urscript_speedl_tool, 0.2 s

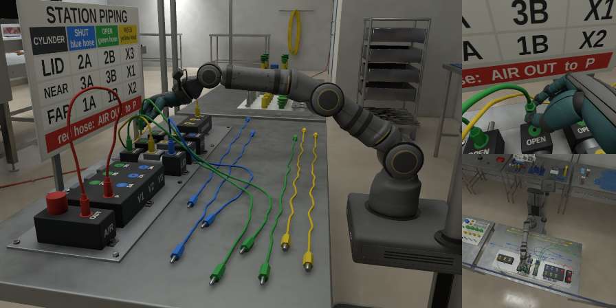R -232 258 1046, -49 69 -53, -73 1 69, 2, tips 14 29 104, 17 50 106, 5 38 53. Base. Camera 357, 0 31 95, 100 0 0

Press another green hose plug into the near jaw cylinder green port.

speedl(in_tool([-0.002, 0.001, 0.002, 0.00, 0.01, -0.02]), a=5)
rq_move(255)
set_thumb([-0.004, -0.030, 0.012])
set_index([-0.005, 0.028, 0.013])
set_middle([0.000, 0.000, 0.000])
set_base([0.000, 0.000, 0.00])
